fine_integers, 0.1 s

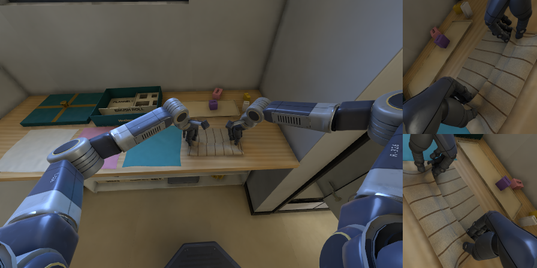R 556 -186 862, -22 -10 -97, 89 37 -24, 3, tips 15 38 125, 21 56 126, 4 56 125, -12 55 122, -28 57 110. L 563 20 862, -22 10 -97, -87 43 24, 6, tips 15 -37 124, 21 -58 126, 4 -57 125, -12 -55 121, -28 -58 110. Base. Camera 114 -5 1417, 67 -4 -74, -5 -100 0
55580,-18601,86190,-16573,-24921,3105,293,1483,3825,12464,2085,5612,12645,394,5625,12527,-1249,5467,12164,-2765,5652,10952,56312,1950,86198,15845,-25367,-3111,554,1540,-3722,12439,2132,-5848,12624,390,-5703,12536,-1237,-5548,12134,-2804,-5792,10950,0,0,0

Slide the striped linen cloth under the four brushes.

55901,-18456,86323,-16579,-24938,3084,1787,1481,3144,12409,2114,6216,12490,395,6055,12518,-1243,6128,12162,-2767,6287,10952,56625,1725,86346,15838,-25384,-3100,1599,1535,-3158,12432,2130,-6189,12512,392,-6210,12532,-1246,-6173,12137,-2750,-6416,10946,14,3,0
